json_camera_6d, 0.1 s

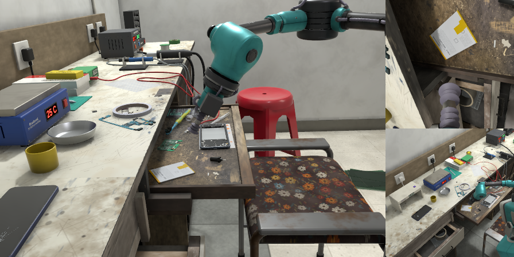R 0 5 686, -46 83 31, 89 42 20, 40. Camera 362, -5 -93 -36
{"arm": {"position": [0.000, 0.005, 0.686], "rotation": [-0.033, -0.367, 0.930, 0.886, 0.420, 0.197], "gripper": 0.040}}

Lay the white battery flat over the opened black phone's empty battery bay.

{"arm": {"position": [-0.011, 0.015, 0.706], "rotation": [0.013, -0.346, 0.938, 0.946, 0.309, 0.101], "gripper": 0.040}}
